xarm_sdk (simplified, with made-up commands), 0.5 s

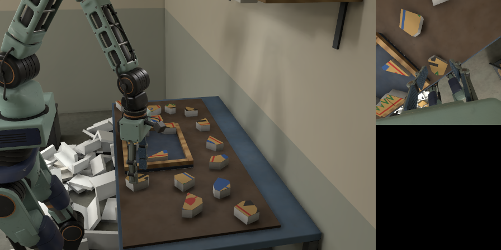R 369 -206 72, 0 1 -100, -42 -91 0, 69. Base. Camera 320 -1149 683, 18 88 -44, 98 -20 1
arm.set_servo_cartesian([368.6, -206.1, 71.8, -179.7, 0.2, -24.8])
arm.set_gripper_position(423)
base.move(0.0, 0.0, 0.0)

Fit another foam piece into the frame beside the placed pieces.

arm.set_servo_cartesian([368.3, -206.1, 53.1, -179.7, 0.3, -24.8])
